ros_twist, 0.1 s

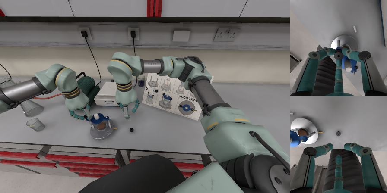R 430 -91 178, 0 0 -100, -81 -59 0, 34, tips 0 -25 147, 22 12 147, -22 12 147. L 533 118 135, 0 0 -100, 89 -45 0, 20, tips 0 18 146, 15 -9 146, -16 -8 146. Base. Head -24 40. Camera 105 -35 552, 70 -31 -65, -41 -91 0

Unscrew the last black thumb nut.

right_twist: {linear: {x: 0.000, y: 0.000, z: 0.000}, angular: {x: 0.00, y: 0.00, z: 0.00}}
right_gripper: {position: 0.034}
right_thumb: {thumb_x: 0.000, thumb_y: 0.000, thumb_z: 0.000}
right_index: {index_x: 0.000, index_y: 0.000, index_z: 0.000}
right_middle: {middle_x: 0.000, middle_y: 0.000, middle_z: 0.000}
left_twist: {linear: {x: -0.008, y: 0.006, z: 0.011}, angular: {x: -0.01, y: 0.00, z: -2.28}}
left_gripper: {position: 0.023}
left_thumb: {thumb_x: 0.000, thumb_y: 0.012, thumb_z: 0.000}
left_index: {index_x: 0.011, index_y: -0.012, index_z: 0.001}
left_middle: {middle_x: -0.004, middle_y: -0.013, middle_z: 0.003}
cmd_vel: {linear: {x: 0.000, y: 0.000}, angular: {z: 0.00}}
head: {pan: 0.00, tilt: 0.00}
